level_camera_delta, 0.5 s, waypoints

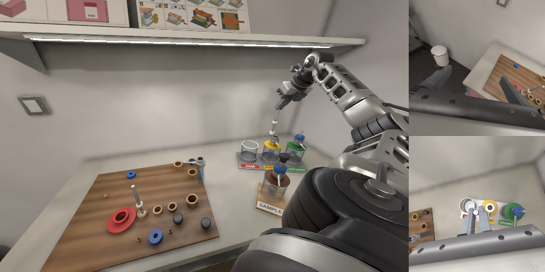R 343 181 610, -13 85 50, 97 1 24, 10. L -470 202 2, -49 54 68, 81 -1 59, 110. Base. Head -48 29. Camera 1370, 0 48 88, 100 0 0

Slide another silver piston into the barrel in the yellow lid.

R538515523501500499490 L500500500 B500500500
